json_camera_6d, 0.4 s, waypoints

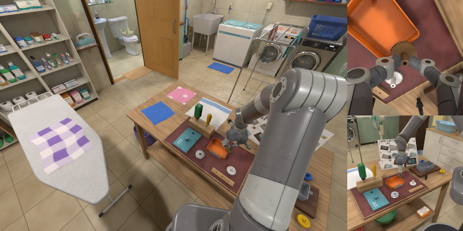R 362 192 892, 6 69 72, 99 -15 7, 9, tips 0 -18 175, 30 107 171, 0 15 177, -30 103 174. Base. Camera 1680, 0 -70 -72
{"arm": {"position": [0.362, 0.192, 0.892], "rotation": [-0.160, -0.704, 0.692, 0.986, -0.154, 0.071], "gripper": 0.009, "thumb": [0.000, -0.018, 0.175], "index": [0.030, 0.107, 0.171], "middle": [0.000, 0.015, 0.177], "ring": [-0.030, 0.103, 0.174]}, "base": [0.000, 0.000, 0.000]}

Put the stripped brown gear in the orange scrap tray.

{"arm": {"position": [0.309, 0.174, 0.927], "rotation": [-0.151, -0.711, 0.687, 0.987, -0.149, 0.063], "gripper": 0.000, "thumb": [0.000, -0.012, 0.173], "index": [0.030, 0.107, 0.171], "middle": [0.000, 0.004, 0.173], "ring": [-0.030, 0.108, 0.170]}, "base": [0.000, 0.000, 0.000]}
